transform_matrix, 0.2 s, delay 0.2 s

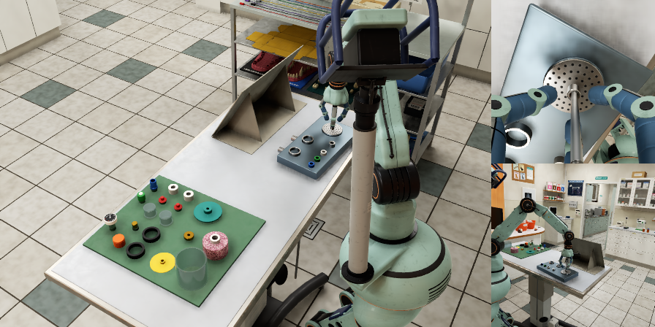R 423 -270 86, -2 0 -100, -99 -16 2, 36, tips 0 -27 146, 22 13 146, -23 13 146. Base. Camera -574 1036 1225, 58 -50 -64, -66 -75 0
matrix: 0.159 -0.987 -0.016 0.423 -0.987 -0.159 -0.003 -0.270 0.000 0.016 -1.000 0.086; gripper: 0.036; thumb: 0.000 -0.027 0.146; index: 0.022 0.013 0.146; middle: -0.023 0.013 0.146
base: 0.000 0.000 0.000

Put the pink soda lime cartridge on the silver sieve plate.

matrix: 0.158 -0.987 -0.016 0.423 -0.987 -0.158 -0.003 -0.268 0.000 0.016 -1.000 0.173; gripper: 0.043; thumb: 0.000 -0.030 0.146; index: 0.026 0.015 0.147; middle: -0.026 0.015 0.146
